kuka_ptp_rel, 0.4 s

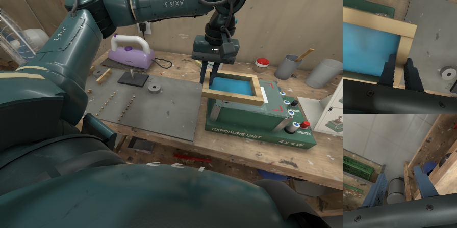R joints 104 92 -83 131 -77 106 -109, 289 -366 163, 1 -1 -100, 49 87 -1, 50. L joints 102 41 -89 100 -79 98 -97, 453 168 163, -2 1 -100, -38 92 2, 17. Torso joints 385. Base. Head 36 50. Camera 92 45 428, 52 38 -77, 59 -81 0

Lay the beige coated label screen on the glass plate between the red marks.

R: PTP_REL {A1 0.06, A2 -0.01, A3 0.08, A4 0.07, A5 0.10, A6 0.09, A7 0.10}
L: PTP_REL {A1 -1.49, A2 -11.71, A3 -0.39, A4 -13.86, A5 -1.70, A6 -0.79, A7 -2.34}
L: GRIP(0.0)
